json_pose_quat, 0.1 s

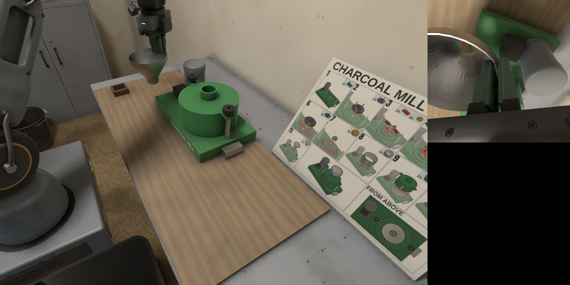R 480 336 220, 1 1 -100, 85 52 1, 5. Base. Camera 243 -420 521, 37 64 -67, 87 -50 1
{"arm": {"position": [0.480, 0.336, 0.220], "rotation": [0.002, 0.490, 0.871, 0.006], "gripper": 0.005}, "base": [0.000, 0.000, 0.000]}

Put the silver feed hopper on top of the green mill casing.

{"arm": {"position": [0.503, 0.288, 0.240], "rotation": [0.000, 0.384, 0.923, 0.001], "gripper": 0.000}}
